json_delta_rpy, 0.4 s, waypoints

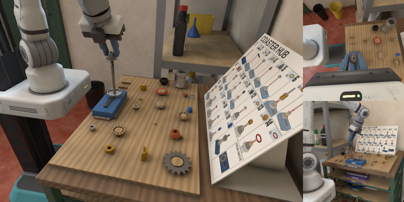R 405 -105 1059, 2 50 -86, 100 -4 0, 26. Camera 618 -668 1241, -11 84 -52, 99 16 4

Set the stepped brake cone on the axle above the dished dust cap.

{"arm": {"position": {"x": 0.0, "y": 0.3, "z": -67.9}, "grip": 0.17}}
